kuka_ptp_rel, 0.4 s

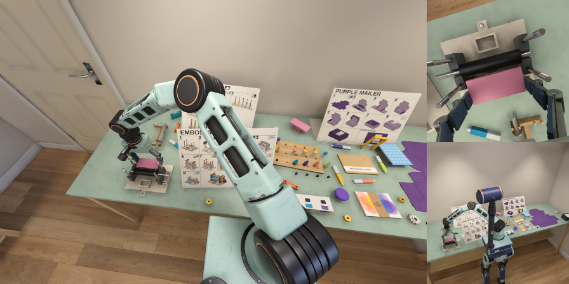R joints -34 65 40 77 -47 55 -95, 355 501 67, 1 0 -100, 1 100 0, 109. Torso joints 427. Base. Head 6 53. Camera -6 143 755, 60 6 -80, 11 -99 0

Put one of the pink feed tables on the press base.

PTP_REL {A1 0.00, A2 0.09, A3 0.01, A4 -0.09, A5 0.03, A6 0.05, A7 -0.04}
GRIP(119.8)
